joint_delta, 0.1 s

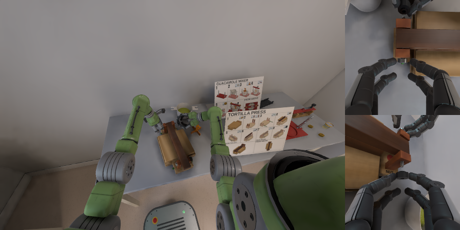R joints 20 -10 74 29 80 -98 -14, 610 -188 89, 44 65 -62, 76 10 64, 22, tips 18 -19 147, 18 19 147, -18 12 145, -18 -11 145. L joints -17 13 71 17 53 -113 63, 586 -33 103, 4 -31 -95, -99 -12 0, 26, tips 18 22 146, 18 -20 145, -18 -20 145, -18 20 145. Torso joints 734. Base. Camera 112 -18 730, 66 -15 -74, -22 -98 0

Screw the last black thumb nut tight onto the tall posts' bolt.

R500500500500500500500485t500505498i500493498m500500500r500500500 L499498488504492514491506t500502501i500496501m500496501r500504501 B500500500
